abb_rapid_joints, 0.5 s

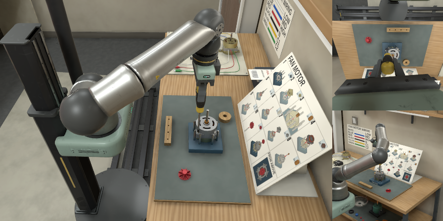R joints -103 -61 -64 113 -52 101 -140, 405 -79 259, -2 0 -100, -9 100 0, 31. Torso joints 470. Base. Camera 342 -717 802, -5 72 -69, 100 5 -2
MoveAbsJ [-102.5,-61.1,-63.6,113.0,-51.9,100.5,-139.5], vmax, fine, tool0;
g_MoveTo 31.1;
Set_torso [469.8];
Set_base [0.0,0.0,0.0];

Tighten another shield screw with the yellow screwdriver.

MoveAbsJ [-97.6,-51.9,-68.1,113.4,-46.3,91.8,-107.3], vmax, fine, tool0;
g_MoveTo 21.7;
Set_base [0.0,0.1,0.0];
